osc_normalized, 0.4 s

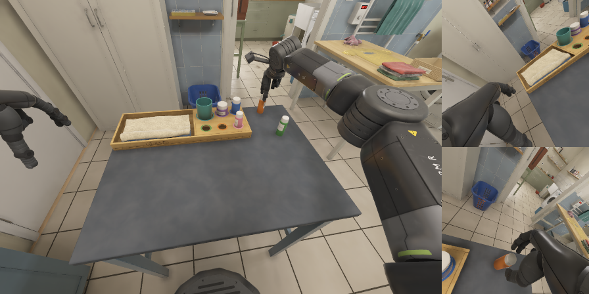R 765 -305 93, 0 0 -100, 95 -32 0, 41, tips 15 19 125, 24 75 125, 6 75 126, -10 40 66, -21 39 60. L 456 299 202, 0 0 -100, -100 0 0, 96, tips 15 12 123, 23 -105 124, 6 -106 126, -10 -40 66, -21 -39 60. Base. Head -9 37. Camera 170 -13 449, 66 -12 -74, -15 -99 3

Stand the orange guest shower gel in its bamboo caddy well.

[0.003, -0.002, -0.059, 0.000, 0.000, 0.000, 0.15, 0.000, 0.000, 0.000, 0.000, 0.000, 0.000, 0.000, 0.000, 0.000, 0.000, 0.000, 0.000, 0.000, 0.000, 0.000, 0.000, 0.000, 0.000, 0.000, 0.000, 0.000, -1.00, 0.000, 0.000, 0.000, 0.000, 0.000, 0.000, 0.000, 0.000, 0.000, 0.000, 0.000, 0.000, 0.000, 0.000, 0.000, 0.000, 0.000, 0.000, 0.000, 0.000]
